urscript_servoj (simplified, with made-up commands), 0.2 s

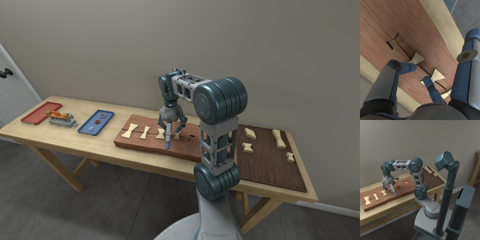R joints 18 -29 4 110 0 65 -55, 543 5 91, 0 0 -100, 43 90 0, 30, tips 0 -25 157, 125 0 138, 0 24 158, -108 0 151. Torso joints 529. Base. Camera 19 137 647, 70 -23 -67, -31 -95 0
servoj([0.3196, -0.4984, 0.0728, 1.9286, 0.0072, 1.1384, -0.9581])
rq_move(207)
set_thumb([0.000, -0.025, 0.157])
set_index([0.125, 0.000, 0.138])
set_middle([0.000, 0.024, 0.158])
set_ring([-0.108, 0.000, 0.151])
set_torso([0.529])
set_base([0.000, 0.000, 0.0000])

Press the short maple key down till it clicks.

servoj([0.3211, -0.5005, 0.0850, 1.9490, 0.0068, 1.1064, -0.9570])
rq_move(206)
set_middle([0.000, 0.025, 0.158])
set_ring([-0.121, 0.000, 0.141])
